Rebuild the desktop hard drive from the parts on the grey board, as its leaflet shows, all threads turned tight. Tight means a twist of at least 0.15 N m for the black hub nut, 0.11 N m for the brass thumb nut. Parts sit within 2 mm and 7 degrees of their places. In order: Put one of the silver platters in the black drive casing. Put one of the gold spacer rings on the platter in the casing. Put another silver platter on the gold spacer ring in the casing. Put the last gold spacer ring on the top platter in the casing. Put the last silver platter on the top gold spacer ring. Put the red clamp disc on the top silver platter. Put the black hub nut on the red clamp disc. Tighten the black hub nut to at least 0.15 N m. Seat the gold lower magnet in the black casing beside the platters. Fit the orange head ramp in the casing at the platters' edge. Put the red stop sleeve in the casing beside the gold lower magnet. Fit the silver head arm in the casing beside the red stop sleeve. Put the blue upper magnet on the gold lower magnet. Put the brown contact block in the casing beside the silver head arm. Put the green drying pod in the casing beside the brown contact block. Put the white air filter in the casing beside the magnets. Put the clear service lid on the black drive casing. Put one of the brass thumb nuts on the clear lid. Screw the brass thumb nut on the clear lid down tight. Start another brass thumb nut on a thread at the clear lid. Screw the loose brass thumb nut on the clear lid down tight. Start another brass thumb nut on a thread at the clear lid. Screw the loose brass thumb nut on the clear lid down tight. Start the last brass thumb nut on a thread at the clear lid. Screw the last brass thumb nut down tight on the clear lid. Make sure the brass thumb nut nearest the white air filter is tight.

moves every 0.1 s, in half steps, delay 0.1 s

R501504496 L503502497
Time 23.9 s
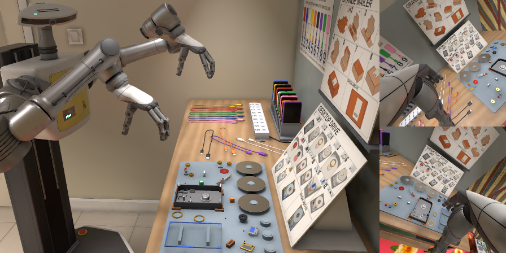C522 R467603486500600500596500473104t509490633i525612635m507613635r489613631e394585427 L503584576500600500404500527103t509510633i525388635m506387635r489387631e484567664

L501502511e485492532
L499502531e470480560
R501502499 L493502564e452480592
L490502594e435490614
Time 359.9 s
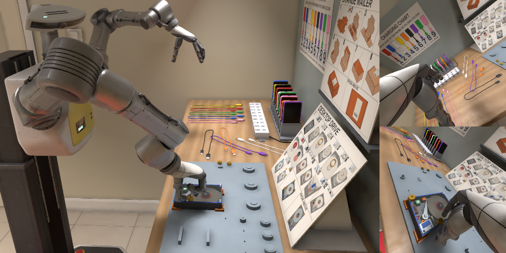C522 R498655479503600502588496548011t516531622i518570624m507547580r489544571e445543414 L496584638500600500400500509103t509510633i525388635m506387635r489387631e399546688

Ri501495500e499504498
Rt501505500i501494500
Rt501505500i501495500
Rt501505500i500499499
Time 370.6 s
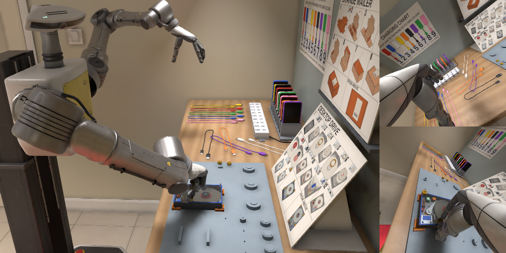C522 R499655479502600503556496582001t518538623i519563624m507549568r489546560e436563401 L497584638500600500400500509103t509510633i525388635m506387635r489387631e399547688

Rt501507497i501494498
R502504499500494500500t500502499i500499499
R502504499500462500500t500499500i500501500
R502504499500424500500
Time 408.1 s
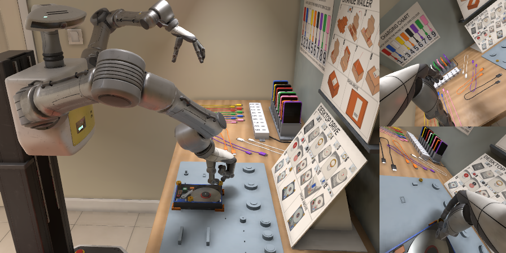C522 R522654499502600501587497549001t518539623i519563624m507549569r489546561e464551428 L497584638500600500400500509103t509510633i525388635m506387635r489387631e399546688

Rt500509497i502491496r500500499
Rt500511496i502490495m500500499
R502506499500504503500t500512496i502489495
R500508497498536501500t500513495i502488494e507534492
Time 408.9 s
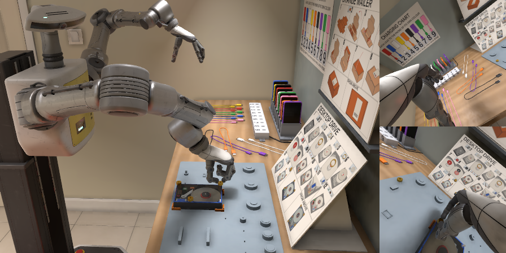C522 R522654499503600500600497498000t518539623i519563624m507549568r489546560e467558428 L496584639500600500400500509103t509510633i525388635m506387635r489387631e399547688

R504508499497628500500e571520614
R503508498497628500500e562522616
R503508498497628500500e552528609
R503508498497628500500e542542593
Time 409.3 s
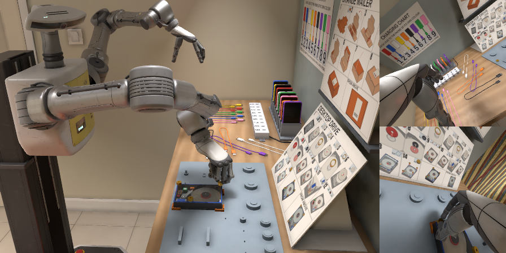C522 R522654499502600497561497421001t518539623i519563624m507549568r489546560e479563446 L497584639500600500400500509103t509510633i525388635m506387635r489387631e400547688

R503508498498626501500e534538585
R503508498498626501500e526524581
R503508498497626500500e520516573
R503508498497628500500e514518555
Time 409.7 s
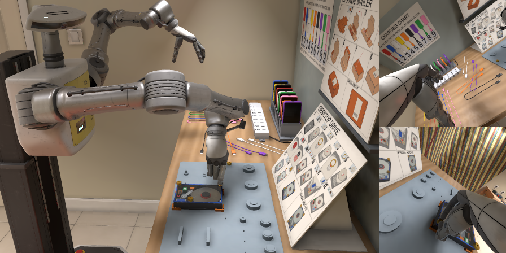C522 R522654500499600497488496401001t518538623i519562624m507549568r489546560e485569462 L497584638500600500400500509103t509510633i525388635m506387635r489387631e399547688

R505508496500628500500e508532524
R504508495500628500500
R504508495500626500500
R504508495500626500500
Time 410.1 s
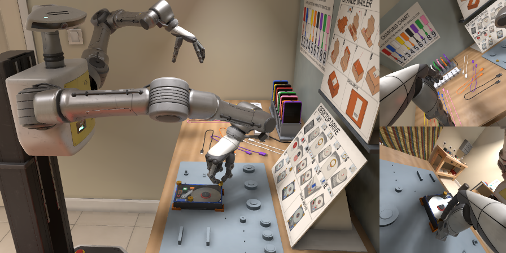C522 R522654500496600498415496448001t518539623i519563624m507549568r489546560e487576466 L497584638500600500400500509103t509510633i525388635m506387635r489387631e399547688

R504508495500628500500
R502508493500628500500
R502508493500628500500
R501508494503628500500
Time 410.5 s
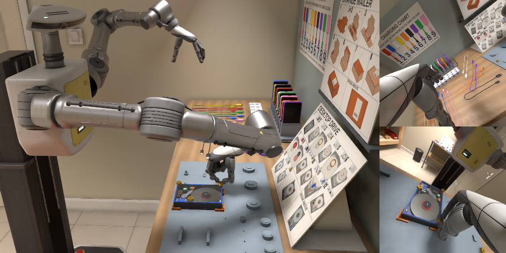C522 R523654500497600501410497543001t518539623i519563624m507549568r489546560e483583451 L496584638500600500400500509103t509510633i525388635m506387635r489387631e399547688

R501508494503628500500
R501508494503628500500
R501508494503628500500
R501508494503626500500
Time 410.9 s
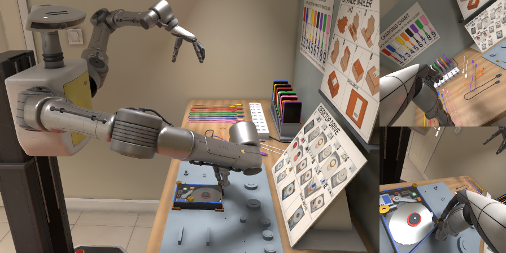C522 R523655500499600502467498594001t518539623i519563624m507549568r489546560e471582428 L496584638500600500400500509103t509510633i525388635m506387635r489387631e399547688

R499508496503624500500
R500508497503604498500
R500506497504560499500
R500506497503522500500
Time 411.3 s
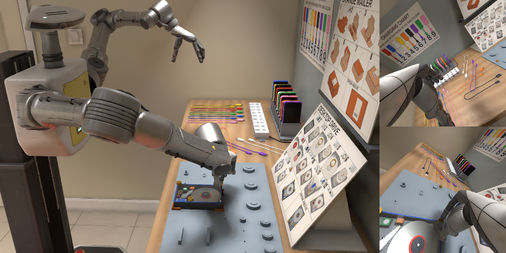C522 R523655499502600502548497588001t518538623i519562624m507549568r489546560e461568418 L496584638500600500400500509103t509510633i525388635m506387635r489387631e399547688

hold
hold
hold
Rt501508497i501494497
R503506498500492500500t500501500i500499500
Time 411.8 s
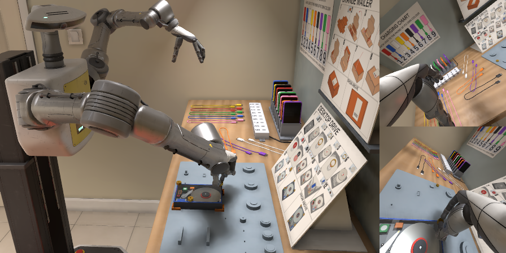C522 R523655499502600503556496583001t518539623i519563624m507549568r489546560e461564419 L497584638500600500400500509103t509510633i525388635m506387635r489387631e399547688

R503504498500452500500t500499500i500501500e509550496
R504504499501410502500
R506504498501384502500t500498500i500502500
R504504499503374500500t500497500i500502500m500500501r500500501
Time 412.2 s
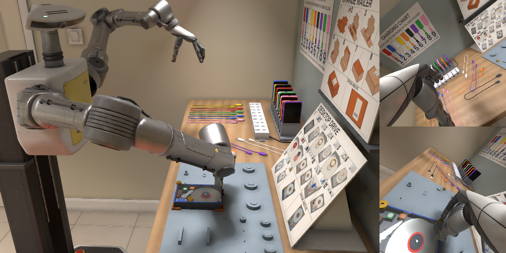C522 R523654499501600503528497596002t518538623i519564624m507549568r489546560e462574417 L496583638501600500400501509103t509510633i525388635m506387635r489387631e399546688

R504502502501372502500t499494500i499505500m500499504r500499504
R502502503501374502500t499493499i499508499m500498507r500499506
R501502502498374501500t499495499i499505499m500498508r500499506
R500502500498372501500t500498499i500502500m500500507r500499506
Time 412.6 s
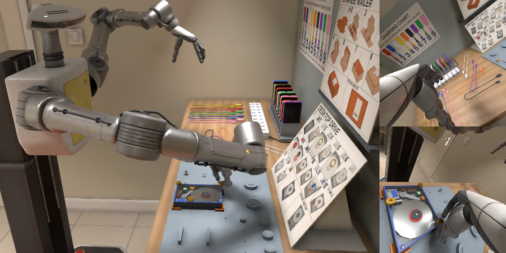C522 R523655500498600504443496582009t517533623i518569624m507547572r489545564e474585433 L497584638500600500400500509103t509510633i525388635m506387635r489387631e399546688

R500500500498372501500m500500505r500499505e553480628
R501500502497372500500
R502500499496374501500m500500502r500499502
R500500497496372501500
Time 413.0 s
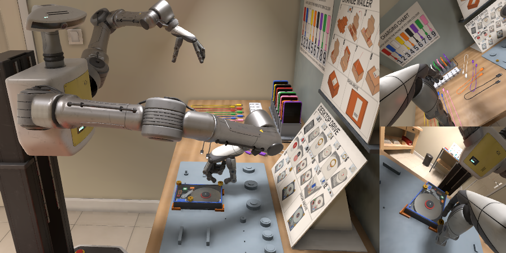C522 R522655500496600503402496518012t516531622i518571624m507547579r489544570e485583455 L497584638500600500400500509103t509510633i525388635m506387635r489387631e399547688

R500500497497372500500
R500500497497372500500
R502500496497374500500
R502502496499374498500e492430513
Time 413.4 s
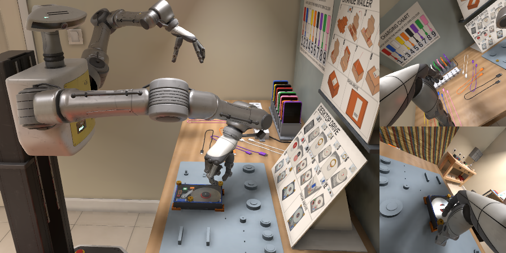C522 R522655500497600498432497427012t516531622i518571624m507547580r489543571e487574465 L497584638500600500400500509103t509510633i525388635m506387635r489387631e399546688

R502500496499374498500
R502500496500372500500
R502500496500372500500
R502500496500374500500
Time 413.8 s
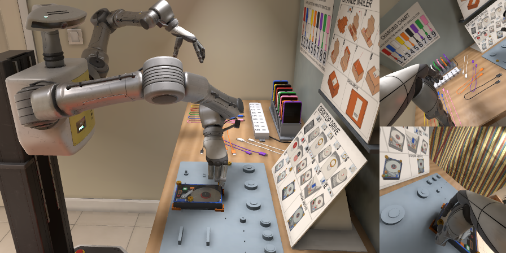C522 R522655499500600496515496401012t516531622i518571624m507547580r489543571e484561462 L497584639500600500400500509103t509510633i525388635m506387635r489387631e399546688

R502502496500374500500e463448440
R504502495502374499500
R502500496502374499500
R502500496503376500500e448474417
